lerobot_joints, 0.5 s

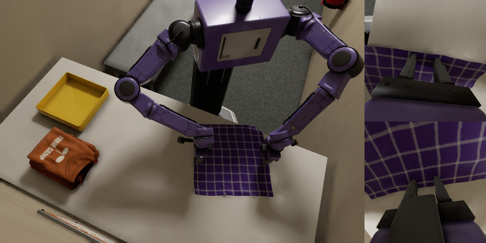R joints 63 59 89 113 -87 -88 6, 420 -226 19, -1 -1 -100, 97 -22 0, 44. L joints 104 9 39 88 -54 -51 -27, 490 73 19, 0 0 -100, 97 -23 0, 44. Torso joints 777. Base. Camera 812 -414 1093, -47 12 -87, 21 98 2
{"right_j1.pos": 62.9, "right_j2.pos": 58.6, "right_j3.pos": 89.1, "right_j4.pos": 112.7, "right_j5.pos": -86.9, "right_j6.pos": -88.5, "right_j7.pos": 6.4, "right_grip.pos": 47, "left_j1.pos": 104.1, "left_j2.pos": 9.2, "left_j3.pos": 39.1, "left_j4.pos": 88.2, "left_j5.pos": -54.3, "left_j6.pos": -51.2, "left_j7.pos": -26.7, "left_grip.pos": 47, "t1.pos": 777.3, "forward.pos": 0.0, "left.pos": 0.0, "turn_left.pos": 0.0}

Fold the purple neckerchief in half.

{"right_j1.pos": 62.8, "right_j2.pos": 58.5, "right_j3.pos": 88.9, "right_j4.pos": 112.5, "right_j5.pos": -87.5, "right_j6.pos": -87.9, "right_j7.pos": 6.7, "right_grip.pos": 47, "left_j1.pos": 103.8, "left_j2.pos": 9.1, "left_j3.pos": 39.0, "left_j4.pos": 87.9, "left_j5.pos": -54.5, "left_j6.pos": -50.9, "left_j7.pos": -26.8, "left_grip.pos": 47, "t1.pos": 777.2, "forward.pos": 0.1, "left.pos": 0.0, "turn_left.pos": 0.0}
